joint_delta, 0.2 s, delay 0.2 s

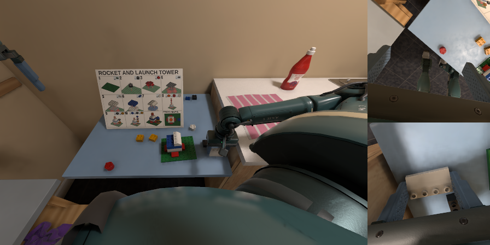R joints 53 84 -81 135 -113 74 -94, 276 -313 826, 1 0 -100, 52 86 0, 62. L joints 113 28 -94 61 -75 106 -145, 559 208 1140, 0 1 -100, 0 -100 -1, 110. Torso joints 380. Base. Head -30 46. Camera 99 -41 1309, 60 -35 -72, -50 -87 0

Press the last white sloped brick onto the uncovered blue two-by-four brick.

R625417563508633648609490 L501500500499500501499500 B500500500
